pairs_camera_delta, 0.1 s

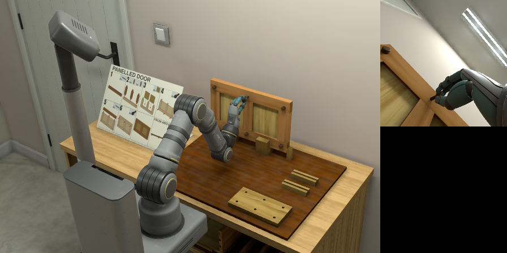R 199 -95 2050, 58 -54 60, -14 -80 -59, 5, tips 11 30 104, 21 46 105, 6 49 106. Base. Camera 1269, -6 -84 -54

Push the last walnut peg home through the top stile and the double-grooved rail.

position x=+0 y=+0 z=+1 rotation rx=-0.2 ry=+0.0 rz=+0.0 grip=-5 thumb thumb_x=+4 thumb_y=+9 thumb_z=-3 index index_x=-2 index_y=-5 index_z=-2 middle middle_x=-1 middle_y=-6 middle_z=-3 | base forward=+0 left=+0 turn_left=+0.0
